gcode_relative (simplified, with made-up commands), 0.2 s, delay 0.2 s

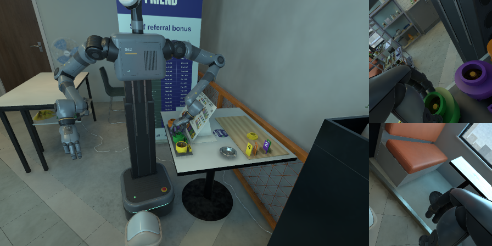R 374 -369 914, -1 -2 -100, 100 9 -1, 34, tips 17 22 123, 26 72 125, 6 72 124, -13 40 67. L 217 199 830, -2 0 -100, 22 97 0, 40, tips 16 -18 123, 26 -75 125, 6 -73 124, -13 -42 57. Base. Camera 1210 -183 1484, -81 34 -48, 37 93 5

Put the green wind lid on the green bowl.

T1 G91 G1 X0.0 Y0.0 Z0.0 A0.0 B0.0 C0.0 S34.5
T2 G91 G1 X0.0 Y0.0 Z0.0 A0.0 B0.0 C-11.0 S24.7
T2 M100 (thumb) 1.8 -9.2 -2.8
T2 M100 (index) -0.1 4.5 -1.7
T2 M100 (middle) 0.0 2.8 -1.0
T2 M100 (ring) -0.2 -1.7 -0.4
